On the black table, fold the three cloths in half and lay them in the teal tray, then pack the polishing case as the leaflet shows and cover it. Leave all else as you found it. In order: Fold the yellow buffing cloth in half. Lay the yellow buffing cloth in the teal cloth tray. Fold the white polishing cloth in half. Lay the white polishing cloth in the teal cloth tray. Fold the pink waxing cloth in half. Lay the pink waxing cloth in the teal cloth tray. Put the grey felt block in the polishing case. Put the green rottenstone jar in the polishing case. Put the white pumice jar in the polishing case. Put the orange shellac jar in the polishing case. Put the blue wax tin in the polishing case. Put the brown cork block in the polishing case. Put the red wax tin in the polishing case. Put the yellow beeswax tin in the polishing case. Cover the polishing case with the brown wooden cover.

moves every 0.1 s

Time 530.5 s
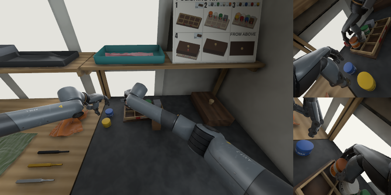C538 R471619395492598516455482587041t516516623i526575625m506574625r486543556e550582301 L436613372505599513462514409064t516494624i527413625m506413625r487460567e380548268 E503538

R499505499
R500505500
R501505500
R501505500
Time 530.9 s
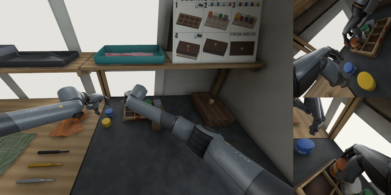C538 R471622395492598516455482587041t516516623i526575625m506574625r486543556e550583301 L436613372505599513462514409064t516494624i527413625m506413625r487460567e380548268 E503538

R500505499t502514498
R500505499
R500505500
R500504500
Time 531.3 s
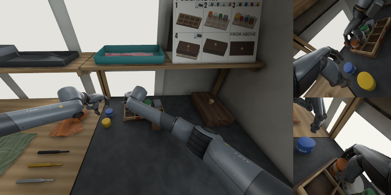C538 R471623395492598516455482587041t516516623i526575625m506574625r486543556e549584301 L436613373505599513462514409064t516494624i527413625m506413625r487460567e380548269 E503538

hold
R500500500
hold
hold
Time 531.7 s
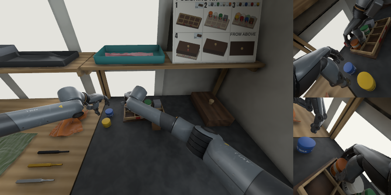C538 R471623395492598516455482587041t516516623i526575625m506574625r486543556e549584300 L436613372505599513462514409064t516494624i527413625m506413625r487460567e380548268 E503538

R501500500
hold
hold
Rt502509499i500495499m500496499
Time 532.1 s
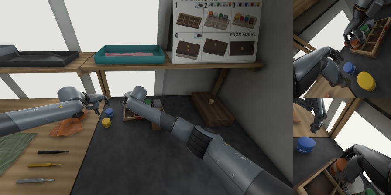C538 R471623395492598516455482587041t516516623i526575625m506574625r486543556e549584300 L436613373505599513462514409064t516494624i527413625m506413625r487460567e380548269 E503538

Rt500502500i500499500m500499500
Rt500499500i500501500m500501500
Rt500499500i500501500m500502500
Rt500498500i500502500m500502500
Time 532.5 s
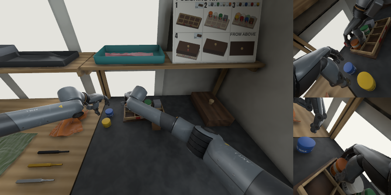C538 R471623395492598516455482587045t516514623i526577625m506576625r486543556e549584300 L436613373505599513462514409064t516494624i527413625m506413625r487460567e380548268 E503538

Rt500498500i500502500m500502500
Rt500494500i501507500m500508500r500499503
Rt500490500i501510500m500512500r500498506
Rt500493500m500510499r500497507
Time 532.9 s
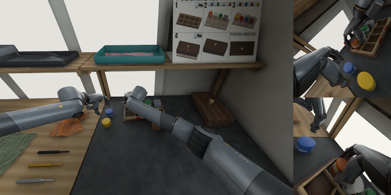C538 R471623395492598516455482587062t516507624i527585625m506585625r487541560e549584300 L436613373505599513462514409064t516494624i527413625m506413625r487460567e380548268 E503538

Rr500499506
Rr500500504
Rt501500500r500500503
Rr500500502
hold
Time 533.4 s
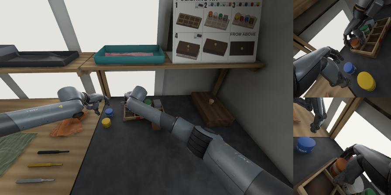C538 R471623395492598516455482587066t517505624i527587625m506589624r487540566e549584300 L436613373505599513462514409064t516494624i527413625m506413625r487460567e380548268 E503538

R500498500
R500490500
R500483500
R500482500
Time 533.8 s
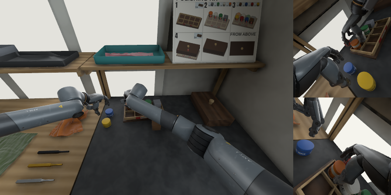C538 R471619395492598516455482587066t517505624i527587625m506589624r487540567e550583301 L436613372505599513462514409064t516494624i527413625m506413625r487460567e380548268 E503538

R502485498500499499500
R506489494500497498500
R510491489500494498500 L501500500500499500500
R517493484500489497500 L502500502500497500500
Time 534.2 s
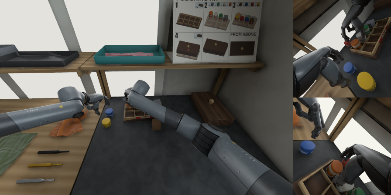C538 R474614391493598516449483584066t517505624i527588625m506589624r487540567e554582302 L436613373505599513463514408064t516494624i527413625m506413625r487460567e380548268 E503538

R522493479500486496500 L503500503500494500500
R524495477501485495500 L503501504499492500500
R524497477501484495500 L504501505500491500500
R523499479501485495500 L503501506500490500500
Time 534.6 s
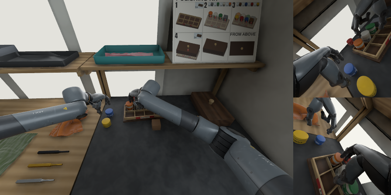C538 R484612382497598517430486570066t517505624i527588625m506589624r487540567e569584300 L437614375504599513474513404064t516494624i527413625m506413625r487460567e380551270 E503538

R521500481501485495500 L503502506500489500500
R521501483501485496500 L503503505500489501500
R521500485502485496500 L504504505499489501500
R521501485503486496500 L504504505499488500500
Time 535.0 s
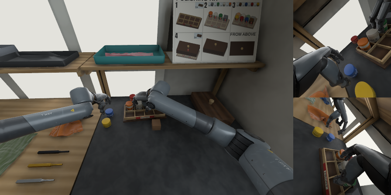C538 R494612375499598520416489553066t517505624i527588625m506589624r487540567e581584296 L439615377501599512491512401064t516494624i527413625m506413625r487460567e382555274 E503538

R521501485504486496500 L503504505500487500500
R521502486504486496500 L503505504500487500500
R520502486504486496500 L503505504500488500500
R519502486504486497500 L502505504500488500500
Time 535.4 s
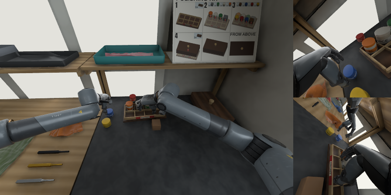C538 R502613369500596527406491533066t517505624i527588625m506589624r487540567e591582292 L440617379499599512509512401064t516494624i527413625m506413625r487460567e385560278 E503538

R518502486504486497500 L502505504499487500500
R517502487504487497500e519492491 L502505503499486500500
R515502487504488497500 L502505503500486500500
R514504487503488497500 L501506502500487501500e509506511
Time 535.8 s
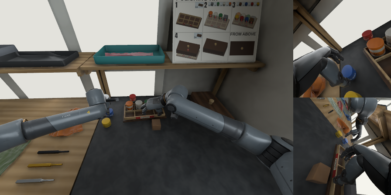C538 R509614364498594533401494514066t517505624i527588625m506589624r487540567e599580288 L440619380497599511530511405064t516494624i527413625m506413625r487460567e388564282 E503538

R513505487503489498500 L500508502499489500500
R511507488504490498500 L500510501499494500500
R510508489504491498500 L501513500500497500500
R509508489503492498500 L500517500
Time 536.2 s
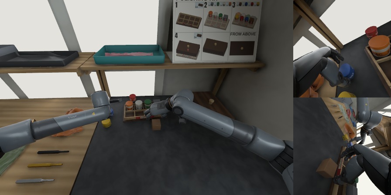C538 R514617359496593538400496499066t517505624i527588625m506589624r487540567e605579283 L440624381496599510538510408064t516494624i527413625m506413625r487460567e391567285 E503538

R507505491502493499500 L500519500
L500512500
R501501499500499500500
hold
L500499499
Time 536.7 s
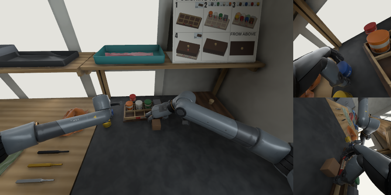C538 R516618357495592539400497494066t517505624i527588625m506589624r487540567e607579281 L440628381496599510538510408064t516494624i527413625m506413625r487460567e392569285 E503538

R500501500
R500504500
R500508499
R500511499500499500500
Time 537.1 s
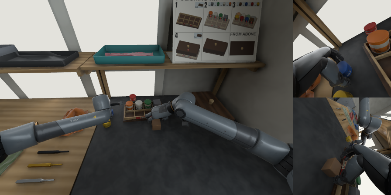C538 R516620357495592539400497494066t517505624i527588625m506589624r487540567e606579281 L440628381496599510538510408064t516494624i527413625m506413625r487460567e391569285 E503538

R500512498
R501512498
R501512499
R500511500
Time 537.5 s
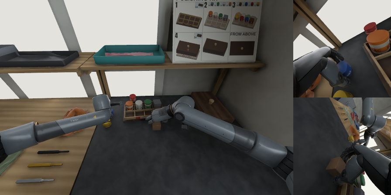C538 R516626357494592539400497493066t517505624i527588625m506589624r487540567e606581280 L440628381496599510538510408064t516494624i527413625m506413625r487460567e391569285 E503538

R500508499
R500504499
hold
hold
Rt500504500i500496500m500496500 Lt501497500i500504500m500504500
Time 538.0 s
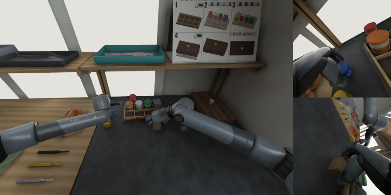C538 R516627356494592539400497493066t517505624i527587625m506588624r487540567e606582280 L440628381496599510538510408064t516494624i527413625m506413625r487460567e391569285 E503538

Rt500505500i500495500m500495500 Lt501496500i500505500m500505500
Rt500505500i500495500m500495500 L500500500t500496500i500505500m500505500
Rt500505500i500495500m500495500 Lt500496500i500505500m500505500
Rt500504500i500495500m500495500 Lt500496500i500505500m500505500
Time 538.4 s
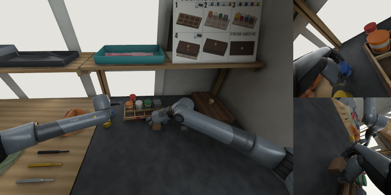C538 R516627356494592539400497493053t517511624i527581625m506582624r487540567e606582280 L440628381496599510538511408053t517489624i527420625m506419625r487460567e391569285 E503538

Rt500504500i500495500m500495500 Lt500496500i500505500m500500499
Rt500504500i500495500m500495500 Lt500496500i500505500m500498500
Rt500504500i500495500m500495500 Lt500496500i500505500
Rt500501500i500499500m500500501 Lt500496500i500499500
Rt500506500i500498500m500499500r500500499 Li500501500m500502500
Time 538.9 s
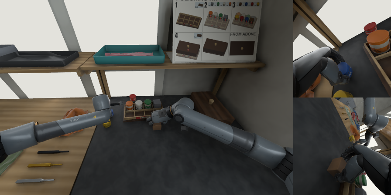C538 R516627356494592539400497493047t517513624i526577625m506577625r487540567e606582280 L440628381496599510538510408048t517485624i526424625m506418625r487460567e391569285 E503538

Rt501512499i500496499m500496499r500500497 Lt501492499i500504499m500505499r500500498
Rt501514498i500494499m500494498 Lt501488499i499508499m500507499r500500497
Rr500500497 Lt501489498r500500497
Rt501514498i499492499m500493498r500500497 Lt501487498i499510499m500506499r500500497
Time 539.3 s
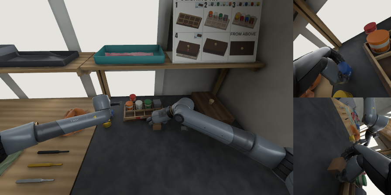C538 R516627356494592539400497493045t517515624i526577625m506577624r487540563e606582280 L440628381496599510538510408043t517483624i526424625m506422624r487460563e392569285 E503538

Rr500500497 Lr500500497
Rr500500497 Lr500500497
Lr500500497
R500498500r500501497
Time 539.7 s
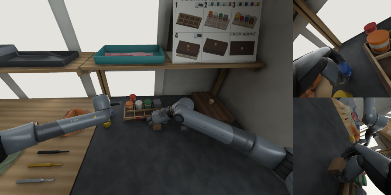C538 R516627356494592539400497493045t517515624i526577625m506577624r487540559e606582280 L440628381496599510538510408043t517483624i526425625m506423624r487460560e392569285 E503538

R501492500 Lr500499497
R501486500
R501484501r500501499
R501484504 Lr500499499
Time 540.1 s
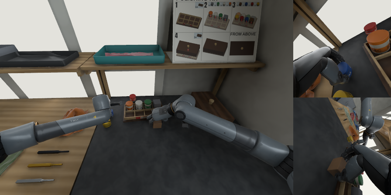C538 R516622357494592539400497493045t517515624i526577625m506577624r487542557e607580280 L440628381496599510538510408043t517483624i526425625m506423624r487459557e391569285 E503538

R502486510500499500500
R504489516500498500500
R506491522500498500500
R507494526500498500500
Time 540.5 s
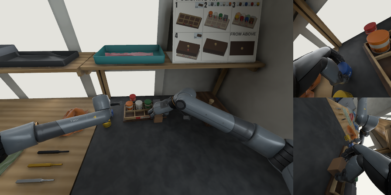C538 R518617364494592538401497490045t517515624i526577625m506577624r487542557e605578284 L440628381496599510538511408043t517483624i526425625m506423624r487458557e391569285 E503538

R506496526
R505499524501499500500
R505500522501499500500
R505501521500498500500
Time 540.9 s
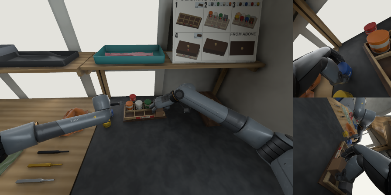C538 R520617375492592539401497488045t517515624i526577625m506577624r487542557e600577289 L440628381496599510538511408043t517483624i526425625m506423624r487458557e391569285 E503538

R504501520
R504502519
R503502516
R502502512501499500500
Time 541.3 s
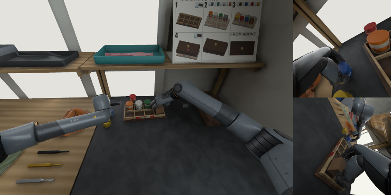C538 R521618382492592538401497487045t517515624i526577625m506577624r487542557e594576293 L440628381496599510538511408043t517483624i526425625m506423624r487458557e392569285 E503538

R501501507
hold
hold
hold
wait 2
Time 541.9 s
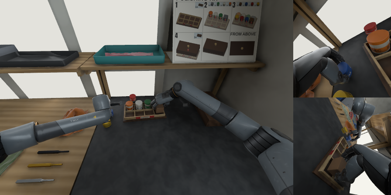C538 R521618383492592539401497486045t517515624i526577625m506577624r487542557e593576294 L440628381496599510538510408043t517483624i526425625m506423624r487458557e391569285 E503538

R500502500
R500504500
R500506500
R500506501
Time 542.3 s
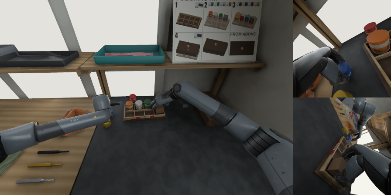C538 R521620384491592539401497486045t517515624i526577625m506577624r487542557e592577294 L440628381496599510538510408043t517483624i526425625m506423624r487458557e391569285 E503538

R500506500
R500505500
R500505500
R500505500
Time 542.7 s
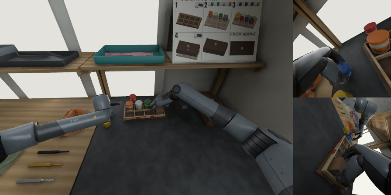C538 R521622384492592539401497486045t517515624i526577625m506577624r487542557e592578294 L440628381496599510538510408043t517483624i526425625m506423624r487458557e391569285 E503538

R500505499
R500505499
R500505500
R500504500
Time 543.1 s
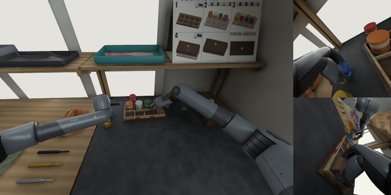C538 R521624384491592539401497486045t517515624i526576625m506577624r487542557e592579293 L440628381496599510538511408043t517483624i526425625m506423624r487458557e392569285 E503538

R500503500
R500500500
hold
hold
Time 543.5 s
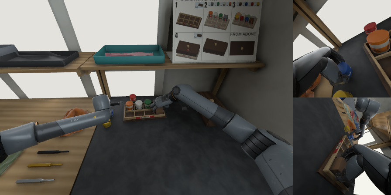C538 R521624384492592539401497486045t517515624i526576625m506577624r487542557e592579293 L440628381496599510538510408043t517483624i526425625m506423624r487458557e392569285 E503538

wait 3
Rt501507499i500496499m500496499
Rt500501500i500499500m500499500
Rt500499500i500501500m500501500
Rt500499500i500502500m500502500
Rt500498500i500503500m500503500
Rt500498500i500503500m500503500
Rt500494500i501507500m500507500r500499504
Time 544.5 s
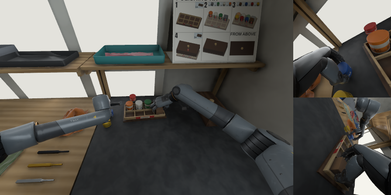C538 R521624384492592539401497486053t517511624i527580625m506581624r487542557e592579293 L440628381496599510538510408043t517483624i526425625m506423624r487458557e391569285 E503538

Rt500495500r500499505
Rt500497500r500499505
Rr500499505
Rr500499504
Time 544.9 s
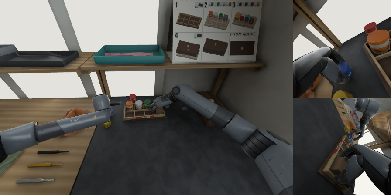C538 R521624384492592539401497486062t516507624i527586625m506586624r487540564e592579293 L440628381496599510538510408043t517483624i526425625m506423624r487458557e391569285 E503538

Rr500500503
R500495499r500500502
R500486497499499500500
R501481496
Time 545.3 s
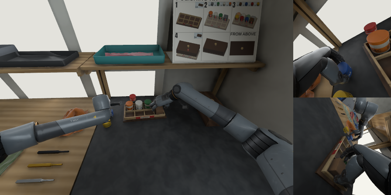C538 R521621383491592538401497485062t516507624i527586625m506586624r487540567e592578293 L440628381496599510538510408043t517483624i526425625m506423624r487458557e391569285 E503538

R502483495
R505487493499502500500
R508490491498504501500
R512491489497507501500 L500496500
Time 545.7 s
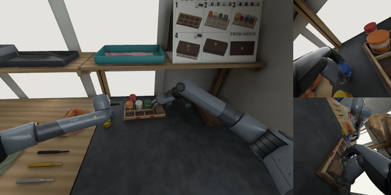C538 R524615379492593537401496489062t516507624i527586625m506586624r487540567e596576292 L440628381496599510538510408043t517483624i526425625m506423624r487458557e392569285 E503538

R515492488496509502500 L501490499
R518493488495511502500 L502486499
R520494488495513502500 L502485498
R519495488496513502500 L505486498500499500500
